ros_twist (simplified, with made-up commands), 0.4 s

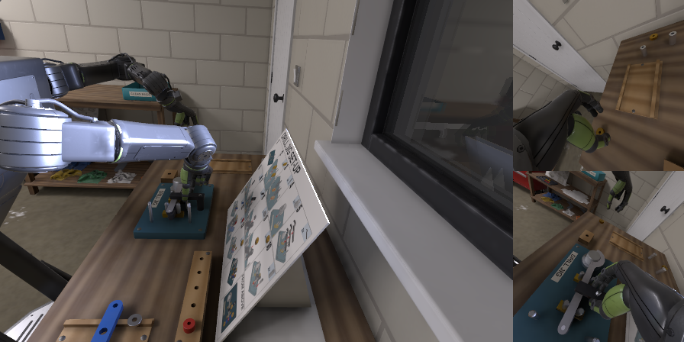R 498 -19 68, -21 -2 -98, 3 100 -2, 17, tips 15 30 124, 24 63 125, 7 63 125, -10 43 56, -22 42 51. L 440 342 124, 0 0 -100, -71 -70 0, 40, tips 15 -19 124, 23 -75 125, 6 -75 125, -10 -41 65, -22 -39 60. Base. Camera 638 -717 478, 7 90 -43, 100 -5 6

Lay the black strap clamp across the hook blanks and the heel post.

right_twist: {linear: {x: 0.000, y: 0.000, z: 0.000}, angular: {x: 0.00, y: 0.00, z: 0.00}}
right_gripper: {position: 0.022}
right_thumb: {thumb_x: -0.004, thumb_y: -0.043, thumb_z: 0.011}
right_index: {index_x: 0.002, index_y: 0.024, index_z: 0.005}
right_middle: {middle_x: 0.000, middle_y: 0.023, middle_z: 0.006}
right_ring: {ring_x: 0.000, ring_y: 0.000, ring_z: 0.000}
right_little: {little_x: 0.000, little_y: 0.000, little_z: 0.000}
left_twist: {linear: {x: 0.000, y: 0.000, z: 0.000}, angular: {x: 0.00, y: 0.00, z: 0.00}}
left_gripper: {position: 0.041}
left_thumb: {thumb_x: 0.000, thumb_y: 0.000, thumb_z: 0.000}
left_index: {index_x: 0.000, index_y: 0.000, index_z: 0.000}
left_middle: {middle_x: 0.000, middle_y: 0.000, middle_z: 0.000}
left_ring: {ring_x: 0.000, ring_y: 0.000, ring_z: 0.000}
left_little: {little_x: 0.000, little_y: 0.000, little_z: 0.000}
cmd_vel: {linear: {x: 0.000, y: 0.000}, angular: {z: 0.000}}
